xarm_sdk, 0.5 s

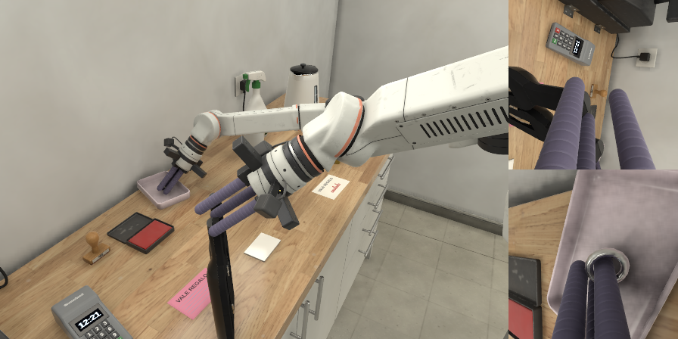R 815 -658 24, 66 12 -74, -2 -98 -17, 9. L 734 -118 311, 77 -19 -61, 60 -11 79, 29. Camera 787 349 680, -21 -83 -52, -97 25 0
right.set_servo_cartesian([815.1, -658.0, 24.0, -166.8, -40.6, -9.9])
right.set_gripper_position(69)
left.set_servo_cartesian([734.2, -117.6, 311.2, 127.6, 1.5, 77.7])
left.set_gripper_position(211)

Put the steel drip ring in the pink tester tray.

right.set_servo_cartesian([815.5, -653.0, 24.6, -166.7, -40.5, -10.0])
right.set_gripper_position(143)
left.set_servo_cartesian([735.3, -117.1, 302.2, 128.3, 1.2, 77.8])
left.set_gripper_position(129)
